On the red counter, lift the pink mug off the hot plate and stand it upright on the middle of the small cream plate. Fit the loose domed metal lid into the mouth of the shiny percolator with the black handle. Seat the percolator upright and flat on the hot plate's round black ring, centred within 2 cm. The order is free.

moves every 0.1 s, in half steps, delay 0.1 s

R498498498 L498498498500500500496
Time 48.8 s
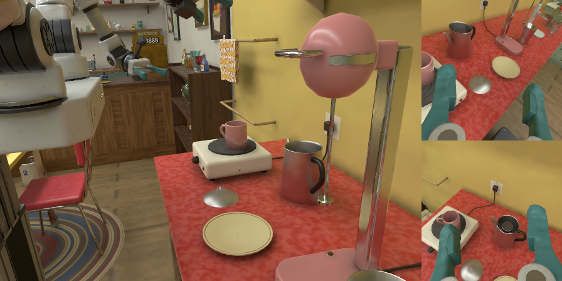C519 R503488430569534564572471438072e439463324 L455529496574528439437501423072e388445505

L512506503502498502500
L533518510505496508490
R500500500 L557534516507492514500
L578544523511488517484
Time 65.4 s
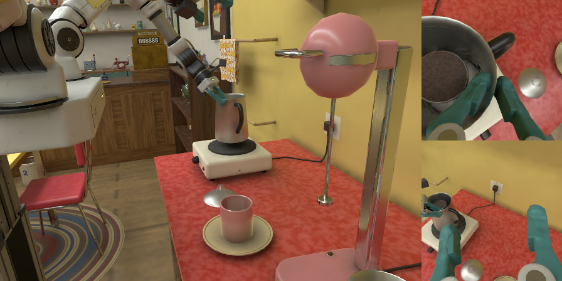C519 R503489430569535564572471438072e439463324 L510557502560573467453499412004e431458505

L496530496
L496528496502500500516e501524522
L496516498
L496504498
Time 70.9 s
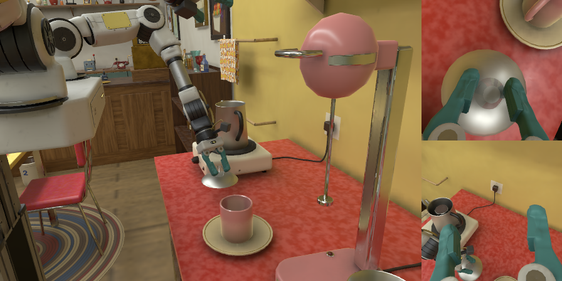C519 R503489430569535564572471438072e439463324 L503591451534579450417500444027e450484503

L498378500
L500380506500498500500
L503384520500492500500
L506390538498486500500
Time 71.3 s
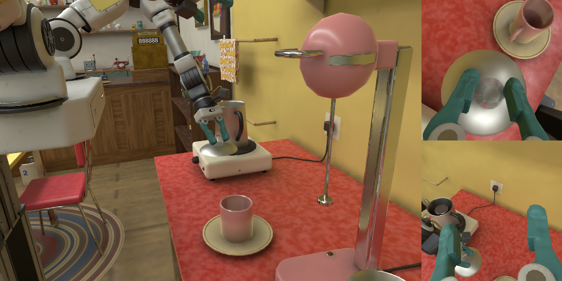C519 R504489430569534564572471438072e439463324 L503567453536579451418501442027e444460493

L514402561498478500500
L519420583500470500500
L525442601500464500500
L525458609500460500500
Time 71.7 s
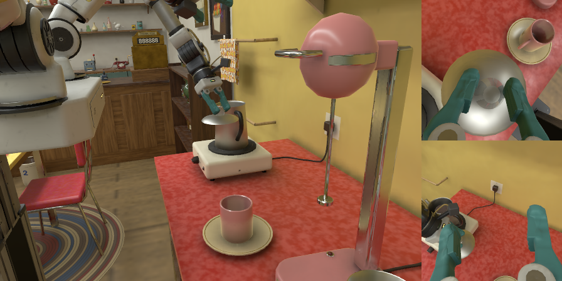C519 R503489430569534564572471438072e439463324 L507551468544579458431500428027e435448487

L525468611500458500500
L525472609500458500500
L523476607500460500500
L521480601500462500500
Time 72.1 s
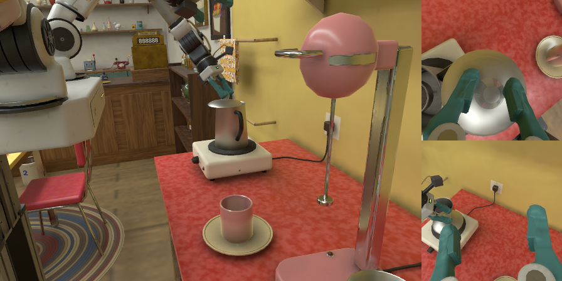C519 R504489430569535564572471438072e439463324 L512545490554579472454499411027e433447488

L515488581502470500500
L510498553502478500500
L506502528
hold
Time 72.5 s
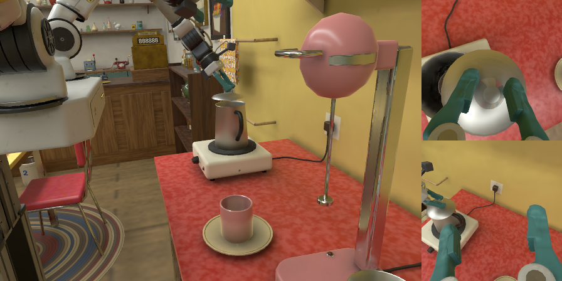C519 R503489430569535564572471438072e439463324 L515544502558579481469500405027e433448490

L498498500
hold
hold
hold
L501504518
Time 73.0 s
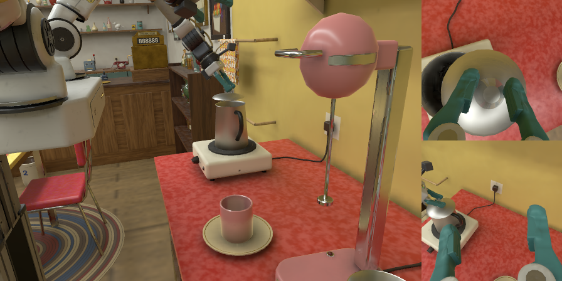C519 R503489430569535564572471438072e439463324 L515544502558579481469500405027e434448490

L506510536
L509520549
L509526548
L504532534e510530531
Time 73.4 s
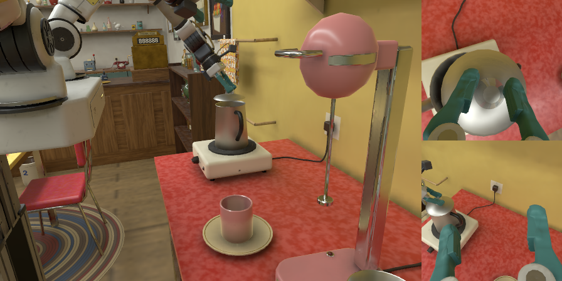C519 R503489430569535564572471438072e439463324 L517547509558580481469500405027e437453494

L501528512
L498518502
hold
hold
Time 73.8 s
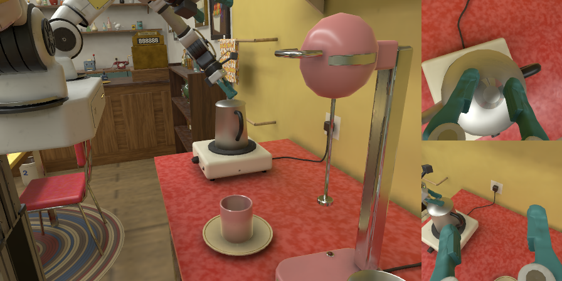C519 R503489430569535564572471438072e439463324 L517552512558579481469500405027e437456497

hold
hold
L498498498500500500523
hold
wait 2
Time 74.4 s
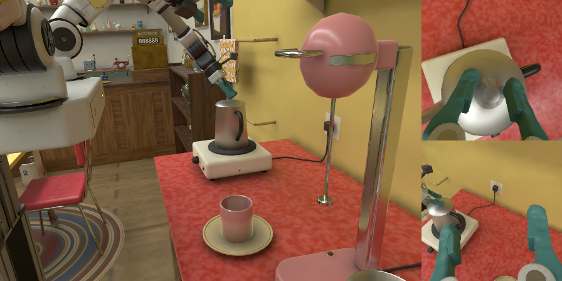C519 R503489430569535564572471438072e439463324 L517552512558579481469500405027e437456497

hold
hold
hold
hold
L496488500
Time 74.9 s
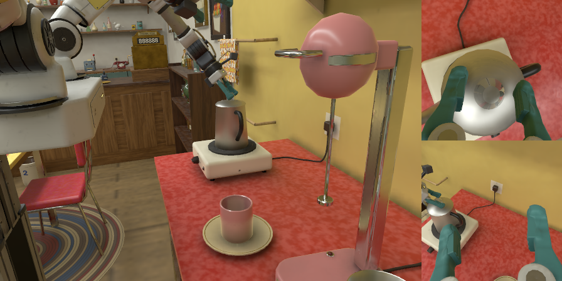C519 R503489430569535564572471438072e439463324 L517552512558579481469500405050e437456497

L492472503
L484450505500500498507
L474432506
L468422508500500500517
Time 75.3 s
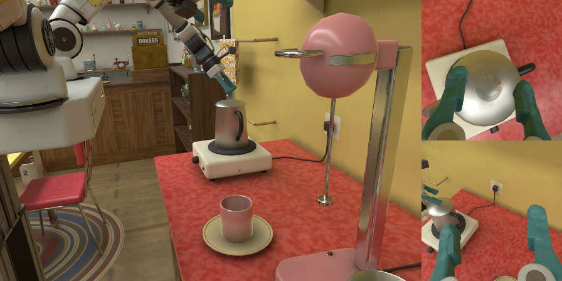C519 R504489430569535564572471438072e439463324 L515544513559579481469500405050e433450494

L466424508
L470436508500500502521
L476452508
L486472505
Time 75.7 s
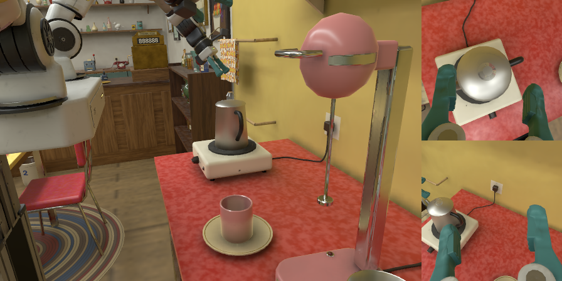C519 R503489430569535564572471438072e439463324 L509531515558579482470500405072e427443488

L492488503
hold
hold
L498498498
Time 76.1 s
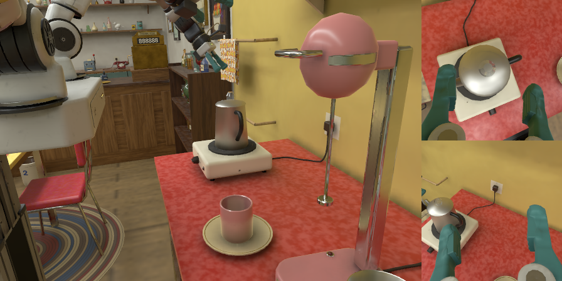C519 R504489430569535564572471438072e439463324 L509529515558579481470500405072e426443488

hold
hold
hold
hold
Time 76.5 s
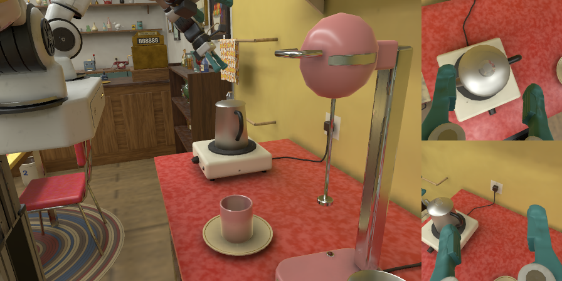C519 R503489430569535564572471438072e439463324 L509529515558579481469500405072e426443488

hold
hold
hold
hold
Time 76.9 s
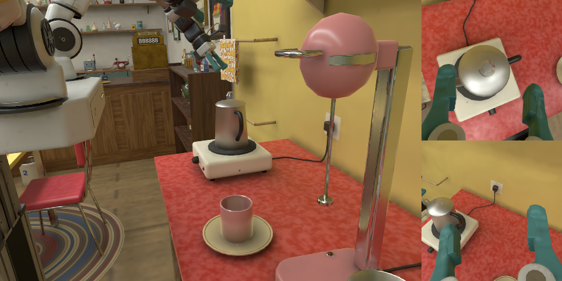C519 R503489430569535564572471438072e439463324 L509529515558579481469500405072e426443488

done
